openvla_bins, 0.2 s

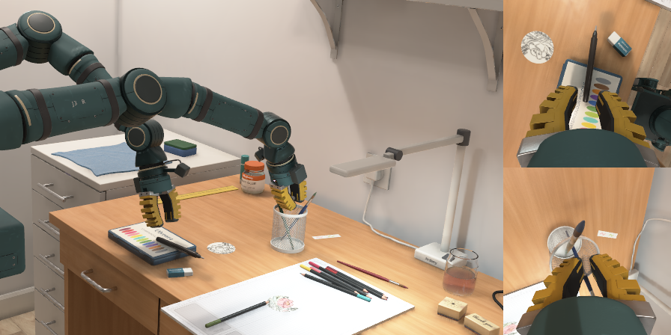R 98 77 1659, 28 82 50, 67 -54 51, 10. L -200 118 1593, 21 98 6, -63 19 -75, 30. Camera 672, 7 -95 -29

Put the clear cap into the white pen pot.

127 136 131 128 129 128 28 128 128 128 128 128 128 82
